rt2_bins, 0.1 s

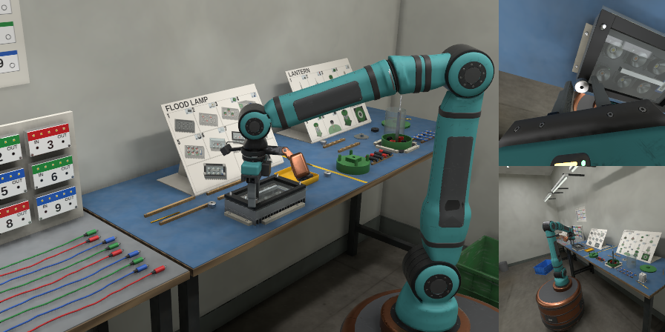R 446 347 73, 0 0 -100, 49 -87 0, 34. Base. Camera -512 1446 730, 62 -70 -36, -75 -66 1

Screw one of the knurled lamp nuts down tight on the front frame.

0 128 128 128 128 128 128 175 128 128 128
